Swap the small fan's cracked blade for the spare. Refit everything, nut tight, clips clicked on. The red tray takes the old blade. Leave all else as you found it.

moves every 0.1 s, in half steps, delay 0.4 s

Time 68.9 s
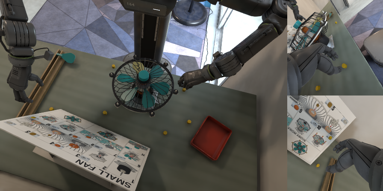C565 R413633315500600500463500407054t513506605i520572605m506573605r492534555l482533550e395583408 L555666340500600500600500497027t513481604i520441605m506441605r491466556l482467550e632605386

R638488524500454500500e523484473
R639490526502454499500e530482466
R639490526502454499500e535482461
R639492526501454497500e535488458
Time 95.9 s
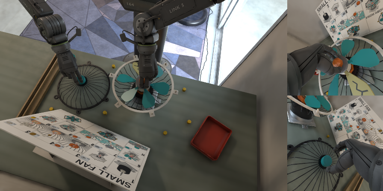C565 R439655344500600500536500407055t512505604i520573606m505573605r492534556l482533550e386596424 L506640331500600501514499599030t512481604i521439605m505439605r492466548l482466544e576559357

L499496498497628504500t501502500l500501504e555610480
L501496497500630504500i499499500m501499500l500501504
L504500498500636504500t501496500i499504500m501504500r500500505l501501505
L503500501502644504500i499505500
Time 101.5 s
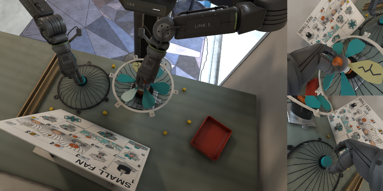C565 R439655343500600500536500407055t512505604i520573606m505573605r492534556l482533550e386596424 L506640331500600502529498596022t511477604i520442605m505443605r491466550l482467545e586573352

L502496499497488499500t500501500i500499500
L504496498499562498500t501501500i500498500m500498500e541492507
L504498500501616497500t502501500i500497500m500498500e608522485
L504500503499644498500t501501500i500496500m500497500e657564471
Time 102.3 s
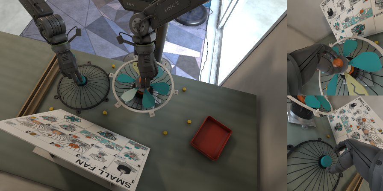C565 R439655344500600500536500407055t512505604i520573606m505573605r492534556l482533550e386596424 L506640330500600501501499600029t512481604i520439605m505440605r492466550l482466545e571556358

L502496499497630504500t501501501r500500503e564580494
L499496498498628505500r500500503l500500501e543616475
L499498498500632504500m500501500r500500503l501501504e518630463
L502498499502640504500t501495500i500505500m500505500r500500503
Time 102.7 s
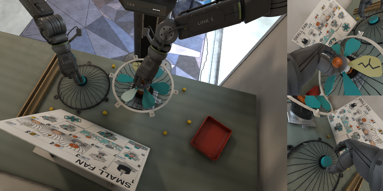C565 R439655343500600500536500407055t512505604i520573606m505573605r492534556l482533550e386596424 L507641331502600501577498564033t511483604i520437605m505438605r492467550l482466546e594570356

L503498501504648503500
L500496504502624504500t500495500i500505500m500505500
L498496505502578504500t500496500i499500500m500500499
Lt500496500m500499500
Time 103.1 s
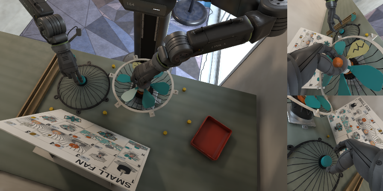C565 R439655343500600500536500407055t512505604i520573606m505573605r492534556l482533550e386596424 L507640330502600499600498496032t512483605i520438605m505439605r492467554l482467549e598588352

Lt500496499i499503499m500503499
Lt501489497i500507498m500507498r500500498l500500498
Lt502483495i499510498m500511497
L501500502500490500500r500500497l501500498
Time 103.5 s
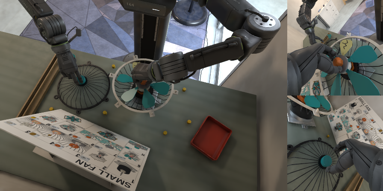C565 R439655343500600500536500407055t512505604i520573606m505573605r492534556l482533550e386596424 L506640330500600500583500445026t513479605i520440605m505441605r492467556l482467550e591595347

L503498501500446500500t501483495i499509498l501500498e533480517
L503498501498400501500r500500498
L503498501498370501500r500500498l500500498
L504498503499362503500t502483495r500500498l500500498
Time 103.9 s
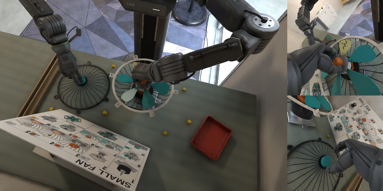C565 R439655343500600500536500407055t512505604i520573606m505573605r492534556l482533550e386596424 L506640330500600500584500445023t513478604i520442605m505443605r492467554l482467548e591595347

L502498504500362504500e517428530
L502498504500364504500r500500498l500499498e494442514
L501498502499360503500
L501498502499352503500
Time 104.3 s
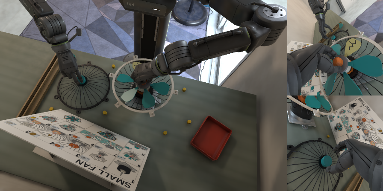C565 R439655344500600500536500407055t512505604i520573606m505573605r492534556l482533550e386596424 L506640330502600499600498504022t512478604i520442605m505443605r492467551l482467546e599588352

L499498503498346501500t504484495r500499498l500499499e396438477
L499498503496344502500e352396493
L498498501497342499500e316360524
L500498500496342497500e294358553
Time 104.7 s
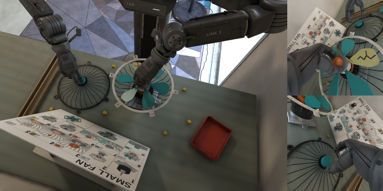C565 R439655343500600500536500407055t512505604i520573606m505573605r492534556l482533550e386596424 L506640330501600501575498567022t512477604i520442605m505443605r492467549l482466544e598581354

L502498499496366497500t502491498i499504499m500505498e327398555
L502496499495414498500t500499500i500499500m500500501
L504498498497488499500t500501500m500499500
L504498498499562498500t501501500i500498500m500498500
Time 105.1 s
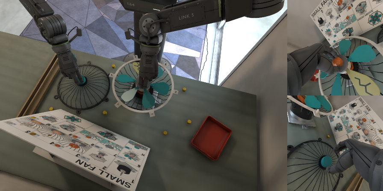C565 R439655343500600500537500407055t512505604i520573606m505573605r492534556l482533550e386596424 L506640331499600502485498599022t512478604i520442605m505443605r492466548l482466543e570561355

L503500501500616500500t501501500i500498500m500498500e611524486
L504498503500644500500t501501500i500497500m500497500e653558477
L503500505500654500500t500502500m500497500e672588475
L505498502498654501500e660596487
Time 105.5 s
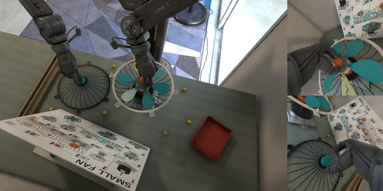C565 R439655344500600500536500407055t512505604i520573606m505573605r492534556l482533550e386596424 L506640330500600500463500593027t511481604i520441605m505441606r492466548l482466543e560554359

L504498500496648502500t500502500m500498500r500500501l500500501e629594496
L504498498497640504500i500499500r500500503
L502496499497632504500r500501503l500501504e567588492
L499496498497630504500r500500505e544618476
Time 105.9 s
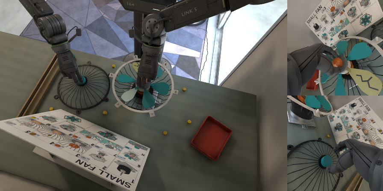C565 R439655344500600500537500407055t512505604i520573606m505573605r492534556l482533550e386596424 L506640331501600502544498590032t512483604i520438605m505438606r492466548l482466543e585564356

L501498497500632504500t501499500m500501499l500501505
L504500498502640504500t501495500i500504500m500506499r500500504
L503498501504648503500m500505500
L500496504502624504500t500495500i500504500m500504500
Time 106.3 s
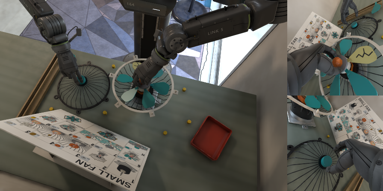C565 R439655344500600500536500407055t512505604i520573606m505573605r492534556l482533550e386596424 L506640331502600499594498534034t512484604i520438605m505437606r492467551l482467547e598579355

L498496505502578504500t500496500i499499500m500499500
L500498504499502503500t500496500
L504498503498430501500t500496499i499502500m500503499
L503498501498382501500t501489497i500506499m500507498r500499498l501500498e557460535
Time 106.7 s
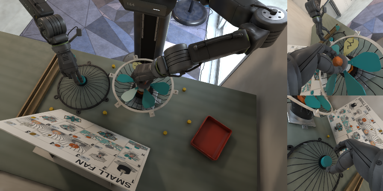C565 R439655343500600500536500407055t512505604i520573606m505573605r492534556l482533550e386596424 L506640330501600500590499457026t513479604i521440605m505441605r492467555l482467550e593594348

L502498504501364502500t502487496i500508499m500508498r500500497
L500498504500362504500t502486496i499508499m500508498
L500498504500364504500t502485495i499509498m500508497r500500498l500500498e504432522
L497498504500364504500r500500498
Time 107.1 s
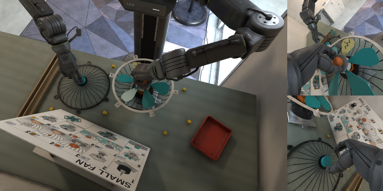C565 R439655343500600500537500407055t512505604i520573606m505573605r492534556l482533550e386596424 L507640330501600499594498467025t512478604i520440605m505441605r492467555l482467550e594594348

L499498503497358504500r500500498l500500498
L498496501496350502500t504485495r500500498l501499498e417456476
L496496502496344502500e378422481
L496496502496342502500r500500498l500500498e337384503
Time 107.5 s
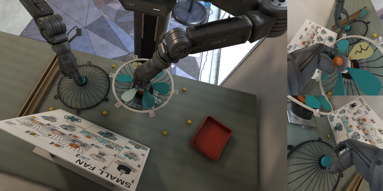C565 R439655344500600500536500407055t512505604i520573606m505573605r492534556l482533550e386596424 L507640330502600501586498551022t511476604i520441605m505442605r492466552l482467547e599582354

L498496501496342500500e308358535
L500496500495350498500e309374555
L502494499494390496500t505484495i498507498m500507498r499499499l500499499
L502496499495438498500
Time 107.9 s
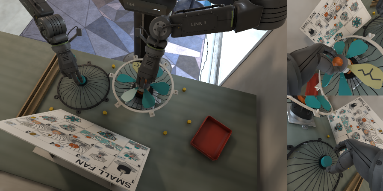C565 R439655343500600500537500407055t512505604i520573606m505573605r492534556l482533550e386596424 L506640331500600503518497598022t511477604i521442605m505443604r492466550l483466545e583571352

hold
hold
Lt505483495r500499499l500499499
L501496497
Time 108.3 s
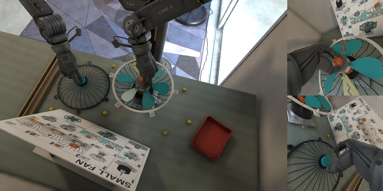C565 R438655344500600500536500407055t512505604i520573606m505573605r492534556l482533550e386596424 L506640331500600501452500588022t511477604i520442605m505442605r492466548l482466543e559555358

Lt502491498i500503499m500503499
Lt499500500i500501500m500501500r500501501l500501501
L501496497498528501500t500501500i500499500m500499500l500501501e518494505
L501498497498576501500t500501500i500498500m500498500
L503498501500620500500t501501500i500497500m500497500
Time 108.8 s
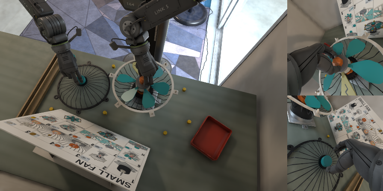C565 R439655344500600500536500407055t512505604i520573606m505573605r492534556l482533550e386596424 L506640331500600500450500586022t512477604i520442605m506443604r492465547l482465543e558555358

L504498503500644500500t501501500i500496500m500497500e654558479
L504498505500654500500t500501499i500499500e670588476
L505500502498656501500e661600484
L506498499498652501500t500501500
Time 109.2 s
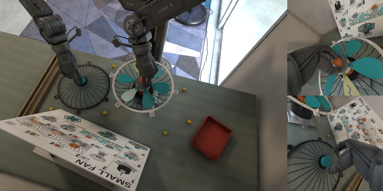C565 R438655344500600500536500407055t512505604i520573606m505573605r492534556l482533550e386596424 L506640330500600500480500598028t512481604i520440605m505441605r492466548l481466544e565555359

L504498500497640504500t500502500i500499500m500499500r500500503l501501503
L500496500498630505500r500501503e565584493
L499496498498626505500t500501500r500501503l500501502e546618476
L501498497500630504500t501501501r500500504l500501504
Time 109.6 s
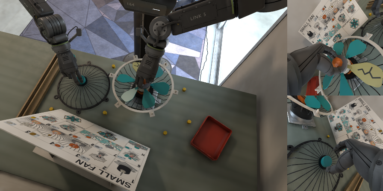C565 R439655343500600500536500407055t512505604i520573606m505573605r492534556l482533550e386596424 L506640331502600501563498578031t512482604i520439605m505438605r492466548l481466544e590568356

L504500498501638502500t501496501i500504501m500504501r500499504
L503498501502648504500m500504500
L500496504502624504500t500495500i500504500m500505500
L498496505502578504500t500495500i500500499m500501500r500500501
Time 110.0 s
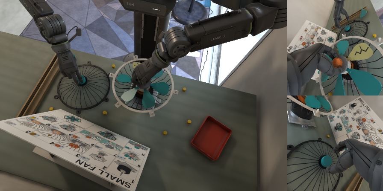C565 R439655344500600500536500407055t512505604i520573606m505573605r492534556l482533550e386596424 L506640330502600499599498516033t512484604i520438605m505438605r492467552l482467547e599583354

L500498504501502502500t500495500
L504498503500430500500t500499500i500502500m500501500e537474522
L504498503498382501500t501492497i500506499m500505498r500500499
L502498504499364503500t502486496i499509499m500509497r500500497l501500498
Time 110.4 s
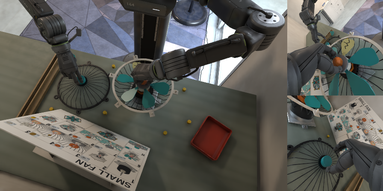C565 R439655343500600500536500407055t512505604i520573606m505573605r492534556l482533550e386596424 L506640330501600499588499452026t513480605i520440606m505441605r492466555l482467550e593593348

L499496503500362504500t502483495i499510498m500510496
L500496504500366504500
L499496503499368503500i498510498r500500498l501500498e484460503
L499496503497362504500t503484495m499509497r500500498
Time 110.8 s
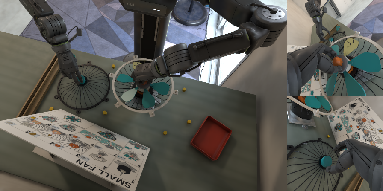C565 R439655344500600500536500407055t512505604i520573606m505573605r492534556l482533550e386596424 L507640330502600499600498495023t512477604i520441605m505441605r492466554l482468549e598588352

L498496501497354504500r500500498l500500498e422462477
L498496501496346502500e380422482
L498498501496344502500r500500498l500500498e338380505
L498498501495342498500e308358535
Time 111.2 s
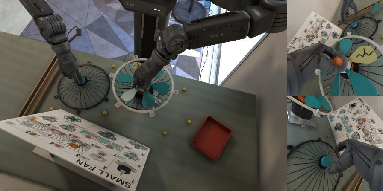C565 R439655344500600500536500407055t512505604i520573606m505573605r492534556l482533550e386596424 L507640330502600502575498566022t512477604i520442605m506442605r492466552l483467547e597580354

L501496502495348498500t503486496i499507498m500506498e299366562
L502496499495386498500t502495499i500502499m500502499l500500501e344408560
L502496499496440497500t501500500i500499500m500499500r500500501
L504496498497520499500t501501500i500499500m500499500
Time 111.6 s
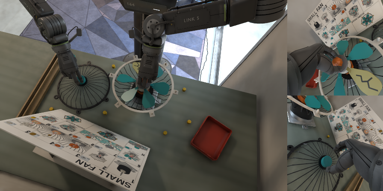C565 R439655343500600500536500407055t512505604i520573606m505573605r492534556l482533550e386596424 L506640331499600502498498600022t511478604i520443605m505443605r492466550l482467545e575564353

L504498500500586500500t501501500i500498500m500499500
R504498500 L504498503500632500500t502502500i500497500m500498500e640546472
L504498503500650500500t501503500i500496500m500496500e673586463
L504498503500656500500e675602471
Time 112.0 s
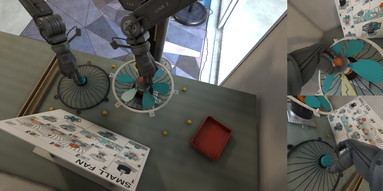C565 R438655344500600500536500407055t512505604i520573606m505573605r492534556l482533550e386596424 L506640331500600500453500588025t510479604i520441605m505442605r492466550l482467545e557553360

L506498499498656501500r500500502l500500501e649598490
L504498500496648502500r500500503
L502496499497638504500l500500501e581580498
L499496498497632504500r500499503l500500501e558608483
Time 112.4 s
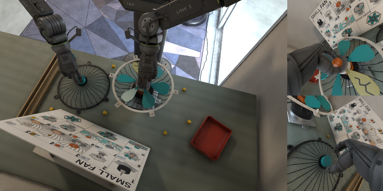C565 R439655344500600500536500407055t512505604i520573606m505573605r492534556l482533550e386596424 L506640331500600501521499598031t512482604i520438605m505439605r492466550l482467546e574558357

L499498498500632504500r500500502l500500501e534630468
L504500498500636504500t500497500i500503500m501503500r500500502l500500503
L503500501502646504500t500495500i500505500m501505500
L502496504502640504500
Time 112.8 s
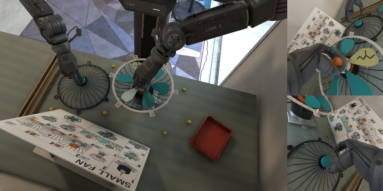C565 R439655344500600500536500407055t512505604i520573606m505573605r492534556l482533550e386596424 L506640331502600500590498543034t512484604i520437605m505437605r492466553l482467547e597576356

L498496505503602505500t500496500i500500499m500499500e445534469
L500496504502556504500t500496500i500499500m500499500
Lt501500500i500501500m500501500
Lt501494499i500505500m500505499r500500499
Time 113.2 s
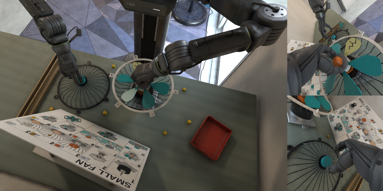C565 R439655343500600500536500407055t512505604i520573606m505573605r492534556l482533550e386596424 L507640330502600499594498466027t512480604i520440606m506440605r492466555l482467550e595593349

Lt501488497i499508499m500508498r500500497l501500498
Lt501487497
L500500500500468500500t501487497i499507499m499508498
L503500501500420500500r500500498l501500498
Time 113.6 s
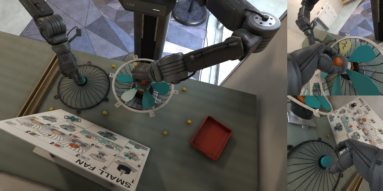C565 R439655343500600500537500407055t512505604i520573606m505573605r492534556l482533550e386596424 L506640330500600500583500444026t513479605i520440605m506440606r492466555l482467550e591594347

L503500501498380501500t501486496r500500498e560456538
L501498502499364503500i499507498m500506498r500500498l500500498
L501498502499362503500t502484495i499509497m500508497r499500498l500500498
L501498502500364504500t502483495i499510497r499500498
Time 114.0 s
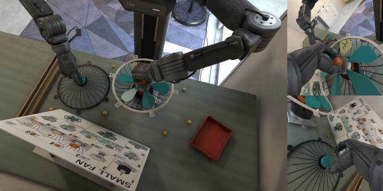C565 R439655343500600500537500407055t512505604i520573606m505573605r492534556l482533550e386596424 L506640330501600500591499458023t512478604i520442606m505442605r492466552l483467547e593593348

L499498503499364503500r500500498l500499498e480452505
L499498503499358503500r500499498
L498498501497350504500
L498498501497344504500e380430480
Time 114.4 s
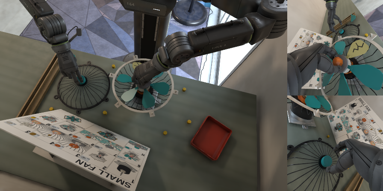C565 R439655344500600500536500407055t512505604i520573606m505573605r492534556l482533550e386596424 L507640330502600500594498533022t512477604i521442605m505443605r492467550l483467545e599582354

L498498501496342502500e339386502
L500498500497342499500e306358536
L502498499496348497500t504487496i498507498m500506498r500499499e302370560
L502498499496390497500t501496499i499502499m500502499r500499500e352414556
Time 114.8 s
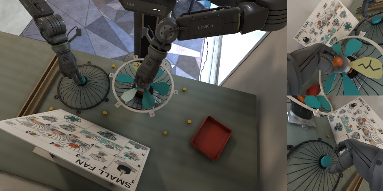C565 R439655343500600500536500407055t512505604i520573606m505573605r492534556l482533550e386596424 L506640331500600502540498592022t511477604i521442605m505443605r492466548l482466544e589576352

L502498499496446497500t500501500i500499500m500499500r500501500
L504498498497526499500i501498500m500498500r500501500
L504498500500590500500t501501500i501497500m500498500
L504500503502634499500t501501500i500497500m500497500e641544474
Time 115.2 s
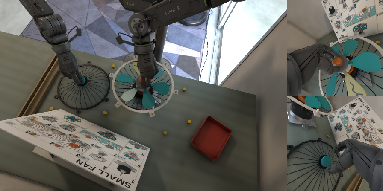C565 R438655344500600500536500407055t512505604i520573606m505573605r492534556l482533550e386596424 L506640331500600500459499591023t510478604i520442605m505443605r492465548l482466544e561555358

L503500505500652500500t500502499i500496500m500496500e674586465
L504500503500656500500i500498500m500498500e674600474
L504498500498656501500t500503500m500499500r500500501l500500501e650602490
L504498500498648501500t501502500i499500500l500501503
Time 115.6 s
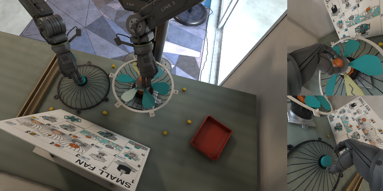C565 R439655343500600500537500407055t512505604i520573606m505573605r492534556l482533550e386596424 L506640330500600500480500598028t511481604i521440605m505440605r492466548l482466544e562553360

L502496499497638504500r500499504e577578498
L499496498498632505500t502500500r500500504l500501504e552600484
L498496496500632504500m501499500l500500503e529628468
L501498497502636504500t501497500i500503500m501503500r500500504l500500503
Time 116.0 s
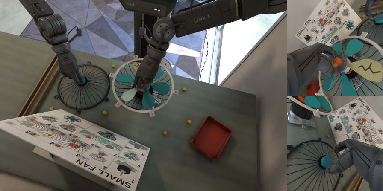C565 R439655343500600500536500407055t512505604i520573606m505573605r492534556l482533550e386596424 L506640331502600501570498571033t511484604i521437605m505438605r492466549l482467545e593570356

L504498498502644504500t500496500i500504500m500504500
L502496504503636505500m500505500
L498496505503596505500t500497500i500499500m500505500
L500498504502536504500t500497500m500499500
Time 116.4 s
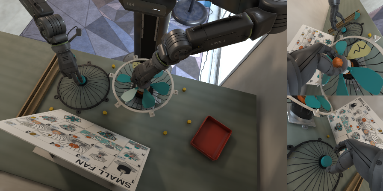C565 R439655343500600500536500407055t512505604i520573606m505573605r492534556l482533550e386596424 L506640330503600499600497504033t512484604i520438605m505438605r492466553l482467549e598587352

L502498504500458500500e524484513
L504498503500400500500i500502500m500502499
L504498503498370501500t501493499i499505500m500506499r500500498l501499499
L502498504499362503500t502488497i499507499m500509498l501500498e538432537
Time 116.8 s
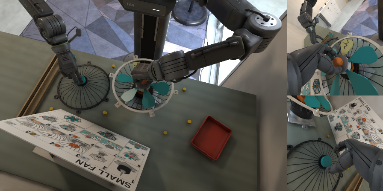C565 R439655343500600500536500407055t512505604i520573606m505573605r492534556l482533550e386596424 L506640330500600500585500448027t512480604i520439605m505442605r492466555l482467550e592595348

L499496503499362503500t502486496i499507498m500510497r500500498
L500496504500364504500t502486496i499508498r500500498l500500498
L499498503498360505500r500500498l500500498
L499496503497352504500t502486496i499506499r500500498
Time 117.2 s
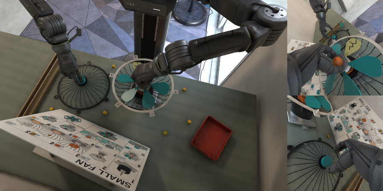C565 R439655344500600500536500407055t512505604i520573606m505573605r492534556l482533550e386596424 L507640330502600500600498507024t512478604i520440605m505442605r492466554l482467549e599588352

L496496502496346502500r500500498l501500498e393438476
L496496502496344502500r499500498e352398493
L498498501496342500500e318366523
L500496500495342498500r500500498l500500498e299364553
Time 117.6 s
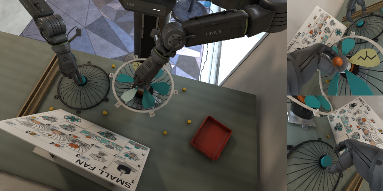C565 R439655343500600500536500407055t512505604i520573606m505573605r492534556l482533550e386596424 L507640330501600502565498576023t512477604i520441605m505443605r492466551l482467547e595579353

L502496499495372498500e335404553
L502496499495420498500
hold
L504496498t504485496r499499499l500499500
